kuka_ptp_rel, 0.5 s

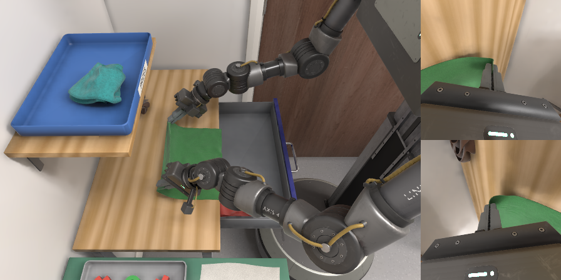R joints 14 -1 -10 73 -4 -37 -89, 646 -145 825, 75 19 -64, -62 -15 -77, 2. L joints 29 17 -58 71 4 -36 -44, 649 116 824, 75 -19 -63, 61 -16 77, 2. Torso joints 881. Base. Camera 477 516 1557, 3 -61 -79, -100 -2 -2

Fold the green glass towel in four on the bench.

R: PTP_REL {A1 -5.88, A2 0.55, A3 -0.43, A4 13.70, A5 0.51, A6 -6.70, A7 0.18}
R: GRIP(0.4)
L: PTP_REL {A1 -2.60, A2 4.37, A3 -0.33, A4 13.14, A5 2.04, A6 -7.69, A7 -0.96}
L: GRIP(1.0)
